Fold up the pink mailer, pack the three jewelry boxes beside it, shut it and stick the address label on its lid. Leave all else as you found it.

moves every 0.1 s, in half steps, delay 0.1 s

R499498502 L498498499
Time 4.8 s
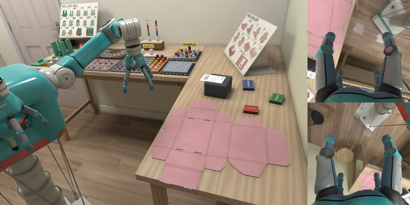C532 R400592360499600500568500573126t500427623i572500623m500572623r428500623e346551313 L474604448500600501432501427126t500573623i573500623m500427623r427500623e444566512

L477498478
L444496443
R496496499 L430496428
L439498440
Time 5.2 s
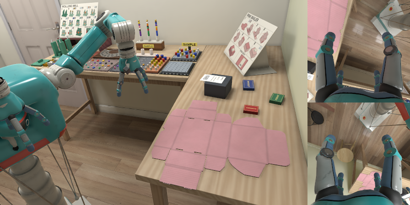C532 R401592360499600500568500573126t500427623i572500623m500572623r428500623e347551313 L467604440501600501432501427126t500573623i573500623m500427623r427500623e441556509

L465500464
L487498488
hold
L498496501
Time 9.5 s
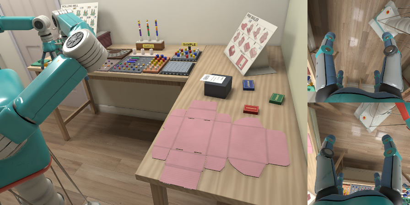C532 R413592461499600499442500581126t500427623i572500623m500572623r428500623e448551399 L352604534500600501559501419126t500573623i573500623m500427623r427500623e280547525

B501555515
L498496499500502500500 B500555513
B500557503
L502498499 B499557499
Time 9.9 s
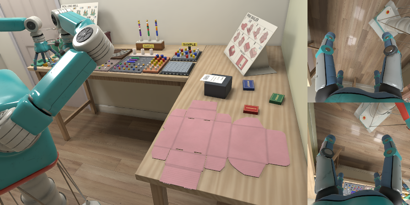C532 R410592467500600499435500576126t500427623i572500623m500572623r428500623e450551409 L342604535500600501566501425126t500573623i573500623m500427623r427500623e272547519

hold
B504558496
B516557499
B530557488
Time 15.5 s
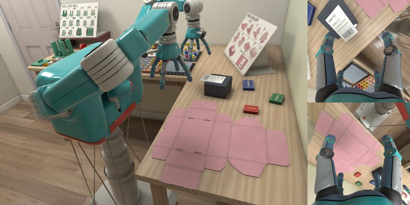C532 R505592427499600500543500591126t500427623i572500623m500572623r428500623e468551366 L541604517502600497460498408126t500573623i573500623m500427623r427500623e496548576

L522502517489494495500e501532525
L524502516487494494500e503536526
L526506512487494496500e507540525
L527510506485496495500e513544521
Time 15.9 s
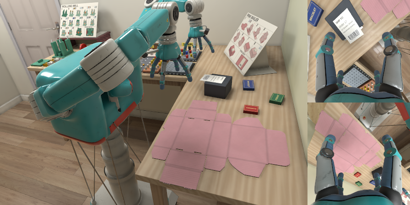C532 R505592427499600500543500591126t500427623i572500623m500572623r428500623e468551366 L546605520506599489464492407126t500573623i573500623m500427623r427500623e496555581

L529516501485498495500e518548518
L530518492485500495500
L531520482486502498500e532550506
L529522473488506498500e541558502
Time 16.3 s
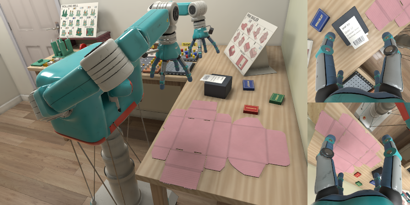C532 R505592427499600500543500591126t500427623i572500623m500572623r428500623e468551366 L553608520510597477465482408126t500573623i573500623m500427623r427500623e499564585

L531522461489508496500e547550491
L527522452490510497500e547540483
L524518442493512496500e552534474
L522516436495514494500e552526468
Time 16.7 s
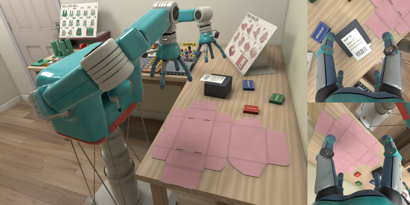C532 R505592427499600500543500591126t500427623i572500623m500572623r428500623e468551366 L560614510509594468459474413126t500573623i573500623m500427623r427500623e512577582

L517514430498516493500e555518458
L512510426500518494500e551510455
L510506428502518492500e549500450
L507502429505518491500e545494449
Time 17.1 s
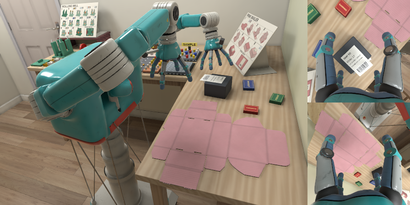C532 R505592427499600500543500591126t500427623i572500623m500572623r428500623e468551366 L564617497509594466449475418126t500573623i573500623m500427623r427500623e520579575

L504498432507518490500e541490448
L501498435508518488500e534484450
L499496441508516488500e530482449
L499492449508514488500e522476455
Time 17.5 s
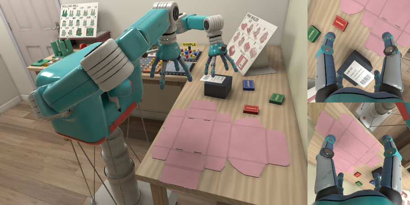C532 R505592427499600500543500591126t500427623i572500623m500572623r428500623e468551366 L565618482511595470436484425126t500573623i573500623m500427623r427500623e529577563

L498492458508512488500e517474459
L498492464508512488500e514476462
L499492470507510490500e512482468
L498492479506506494500e508484475
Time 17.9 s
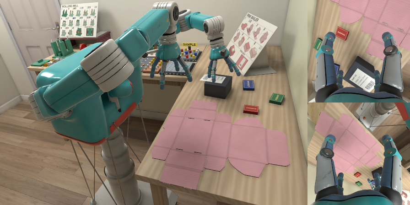C532 R505592427499600500543500591126t500427623i572500623m500572623r428500623e468551366 L566617472517595474428494431126t500573623i573500623m500427623r427500623e533572554

L498494485504504495500
L499496491501504496500
L497496497501502498500
L498496499
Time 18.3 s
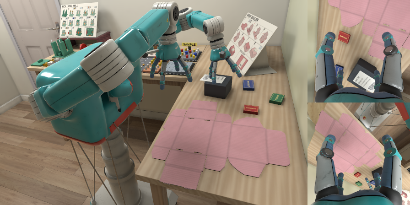C532 R505592427499600500543500591126t500427623i572500623m500572623r428500623e468551366 L566616468520595477425500434126t500573623i573500623m500427623r427500623e535570550

hold
hold
R521540479500514500500t500502500i499500500m500499500r501500500 L499544477495500496500t500498500i498500500m500502500r502500500
R543582457500530500500t500510500i490500500m500490500r510500500 L498588453490500491500t500490500i490500500m500510500r510500500
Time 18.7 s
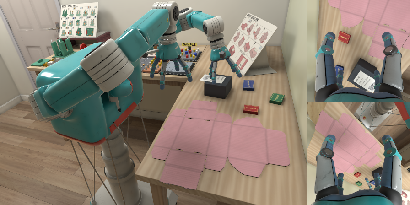C532 R507595425499600500546500589126t500428623i572500623m500572623r428500623e469553365 L566619466521595475425500434126t500572623i572500623m500428623r428500623e536571549

R554600446500536500500t500512500i488500500m500488500r512500500 L499608441490500491500t500488500i488500500m500512500r512500500
R554598447500536500500t500511500i489500500m500489500r511500500e510548474 L499602443490500491500t500489500i489500500m500511500r511500500e520548462
R549596450499536498500t500508499i490500499m500490499r510500499 L494580456492500493500t500492500i489500500m500511500r511500500e517538465
R549596450499536498500t500506500i489500500m500489500r511500500 L495556469495500496500t500494500i489500500m500511500r511500500
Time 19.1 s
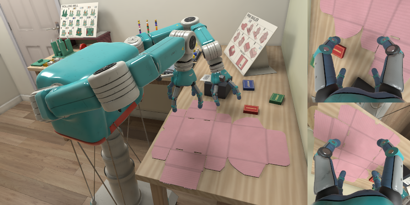C532 R517615415499600500566501575106t500440623i560500624m500560624r440500624e471561360 L566640455527592470425500434107t500560623i560500623m500440623r440500623e540580543

R551598449500536500500t500505500i489500500m500489500r511500500 L499530483t500495500i489500500m500511500r511500500
R551596449500536500500t500505500i488500500m500488500r512500500 Lt500495500i489500500m500511500r511500500
R549594448499536498500t500506500i489500500m500489500r511500500e511550497 Lt500494500i489500500m500511500r511500500
R549592450499534498500t500507500i489500500m500489500r511500500 Lt500493500i489500500m500511500r511500500
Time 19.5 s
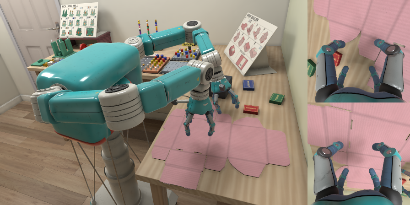C532 R530639402499600500585501552084t500448623i545500623m500545623r455500623e474576357 L566645452528591469425500434085t500552624i546500624m500454624r454500624e541584540

R541576460501524498500t500508500i488500500m500488500r512500500 Lt500492500i488500500m500512500r512500500
R528554471501512498500t500509500i489500500m500489500r511500500 Lt500491500i489500500m500511500r511500500
R513526485t500509500i495500500m500495500r505500500 Lt500491500i495500500m500505500r505500500
Rt500512500i496500500m500496500r504500500 Lt500489500i496500500m500504500r504500500
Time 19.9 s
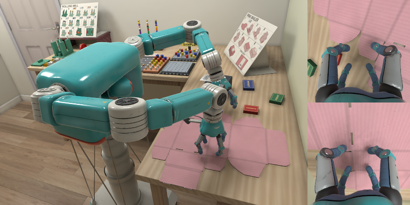C532 R536652396500600500591500542064t500457623i535500624m500535624r465500624e475584358 L566646452528591469425500434065t500543624i535500624m500465624r465500624e541584540

Rt500502500i495500499m500495499r505500499 Lt500497500i494500499m500506499r506500499
Rt500510498i482500495m500482495r518500495 Lt500490498i482500495m500518495r518500495
Rt500503499i498500499m500498499r502500499 Lt500497499i498500499m500502499r502500499
Rt500512497i489500496m500489496r511500496 Lt500488497i490500496m500510496r510500496
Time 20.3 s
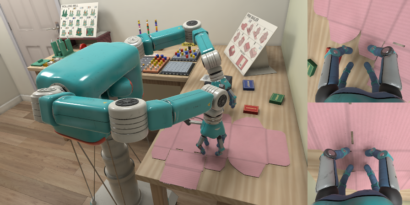C532 R536652396500600500591500542045t500466623i525500621m500525621r475500621e475585358 L566645452528591469425500434045t500534623i525500622m500475622r475500622e541584540

Rt500501501i508500502m500508502r492500502 Lt500499501i508500502m500492502r492500502
Li507500502m500493502r493500502
hold
hold
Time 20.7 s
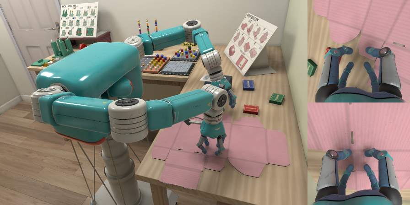C532 R536652396500600500591500542046t500469623i529500623m500529623r471500623e475584358 L566645452528591469425500434046t500531623i529500623m500471623r471500623e541584540

hold
R500498500
R500508500
R498520501
R498524501
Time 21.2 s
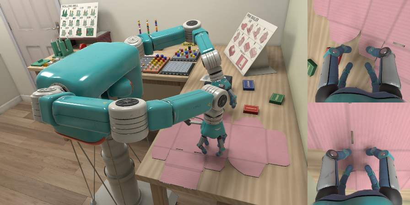C532 R536653396500600500591500542049t500469623i531500623m500531623r469500623e476586358 L566645452528591469425500434049t500531623i531500623m500469623r469500623e541584540

R499520502
R499518502
Ri501500501
hold
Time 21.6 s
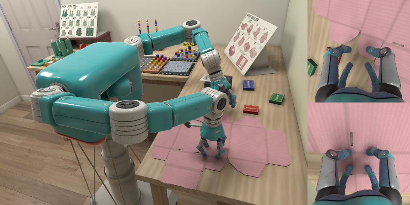C532 R536655396500600500591500542049t500469623i531500622m500531623r469500623e476587359 L566645452528591469425500434049t500531623i531500623m500469623r469500623e541584540

hold
Rm500501501r499500501
Rt500499501
L502498499
Ri502500502
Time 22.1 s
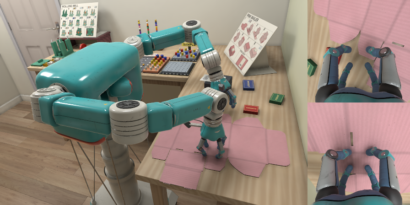C532 R536655396500600500591500542049t500469623i531500622m500531623r469500623e476587359 L566645452528591469425500434049t500531623i531500623m500469623r469500623e541584540

Rm500502501
hold
hold
R498524499 L500510500
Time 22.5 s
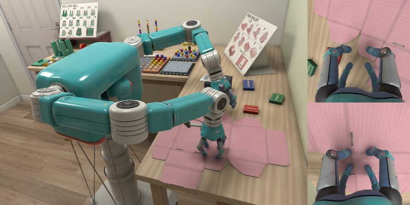C532 R536655396500600500591500542049t500469623i531500623m500531623r469500623e476587359 L566645452528591469425500434049t500531623i531500623m500469623r469500623e541584539

R498530499r498500501 L500520500
L500520500
Ri503500502 L500514500
Rm500503501 L500516500
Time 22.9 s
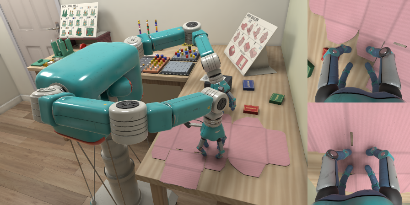C532 R536655396500600500591500542049t500469623i531500623m500531623r469500623e476587358 L566649452528591469425500434049t500531623i531500623m500469623r469500623e541585539

L502520499
Rt500498501 L502520499
L502516499
Ri504500502
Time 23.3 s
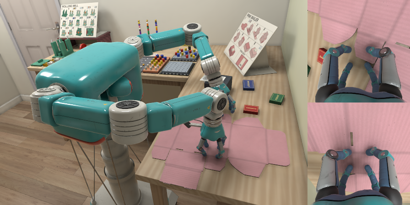C532 R536655396501600500591500542049t500469623i531500623m500531623r469500623e476587359 L565652453528591469425500434049t500531623i531500623m500469623r472500622e542588539

Rr497500500 L502510499r496500502
Lr494500503
Lr493500503
Rm500504501 L503506497r492500503
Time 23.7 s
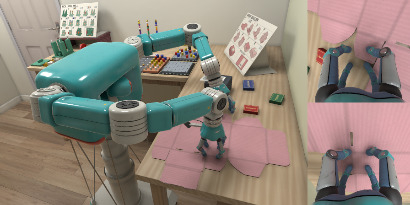C532 R536655396500600500591500542049t500469623i531500623m500531623r468500623e476587359 L565652453528591469425500434049t500531623i531500623m500469623r473500621e542588539

L500502492r491500503
Rr499500501 L498496487r490500503
L496496484r490500503
Ri505500503 L493498481
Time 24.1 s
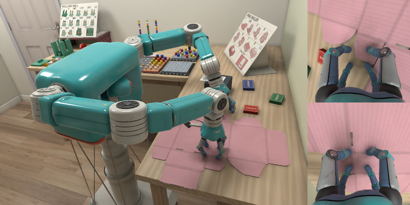C532 R536655396500600500591500542049t500469623i531500623m500531623r467500623e476587358 L565652452528591469425501433050t500531623i531500623m500469623r469500623e542588538

L493500483498500501500r493500502
Rr500500501 L492502485
R499530502m500504501
Ri506500503 Lr497500501
hold
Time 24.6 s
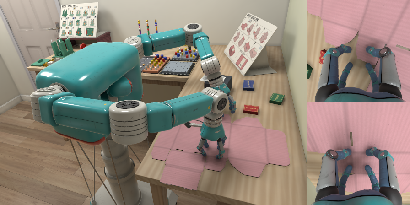C532 R536655396500600500591500542050t500468623i531500623m500532623r467500623e476587358 L565651451529591470425502434050t500531623i531500623m500469623r465500624e542587537

Ri507500503m500504501 L493498488r498500501
Rr501500501 L493492488
R499530502500502500500i507500502r501500500 L493488488r500500501
L495486490r503500500
Ri508500502 L495480488r506500499
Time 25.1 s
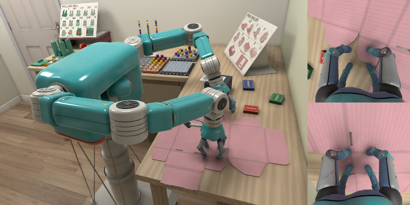C532 R536655396500600500591500542051t500468623i531500623m500532623r468500623e476587358 L565650450528591470425501434050t500531623i531500623m500469623r460500625e542587537

L494474486r509500499
L493470481r511500498
L492470479r513500498
Rt500501500 L491470474r514500497
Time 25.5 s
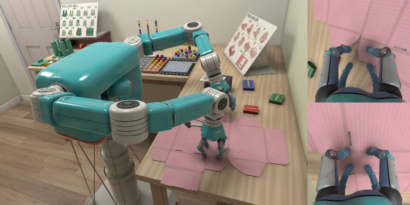C532 R537655396500600500591500542052t500467623i532500623m500532623r468500623e476587359 L564645449528591470425501434050t500531623i531500623m500469623r460500625e542585536

L490472472r512500497
Rt500502500 L489478467r510500498
Rt500502500i503500502m500501500r502500500 L492482466r506500499e503488470
Rt500506499i494500499m500493498r507500498 L492486466r502500500
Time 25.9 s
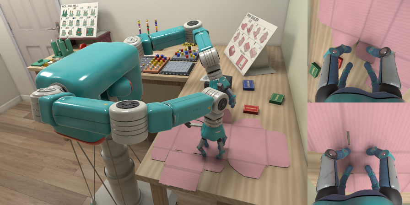C532 R537655396500600500591500542053t500466623i532500623m500532623r468500623e476587359 L562639444528591469425501434050t500531623i531500623m500469623r473500622e543582532

Rt500510497i487500496m500487496r513500496 L490488464r499500501
Rt500513496i482500494m500482494r517500494 L488492463r495500502
Ri485500496m500487496r512500496 L488496465r494500502
R500524500t500506500i495500499m500496499r503500499 L489506467r495500501
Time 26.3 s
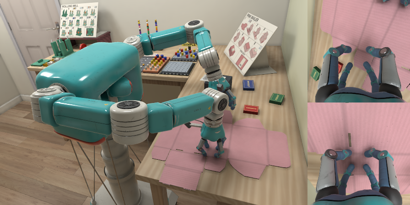C532 R536656396499600500591501542036t500472620i523500620m500522620r479500620e476587359 L560637437528591469425500433050t500531623i531500623m500469623r474500622e543581525

Rt500498503i504500502m500504502r495500502 L490514470
Rt500494504i508500503m500508503r492500503 L492522472r498500500
Rt500493504i509500504m500510504r491500504 L493526475
Rt500492504i510500504m500510504r491500504 L493530481
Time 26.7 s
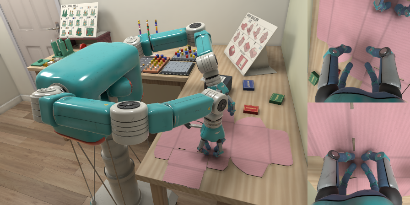C532 R536656396500600500591501542025t500479618i518500618m500518618r482500618e476587359 L557640430528591469425500433050t500531623i531500623m500469623r469500623e544583519

Rt500492504i510500504m500510504r491500504 L496530486
Rt500492504r490500504 L497530489
Rt500492504i510500504m500510504 L499528491
Rt500492504 L498518493
